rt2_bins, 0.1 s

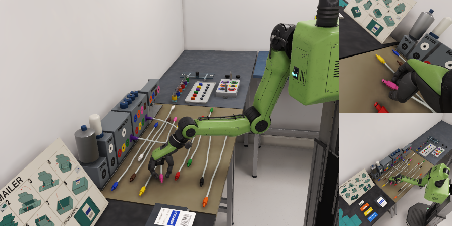R 563 -204 876, 6 7 -100, 97 -24 4, 26, tips 15 26 125, 24 67 125, 6 68 125, -10 40 66. Base. Camera 787 977 1720, -20 -88 -43, -97 25 -6

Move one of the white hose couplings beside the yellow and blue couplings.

0 128 128 131 128 128 128 184 128 128 128 128 128 128 128 128 128 128 128 128 128 128 128
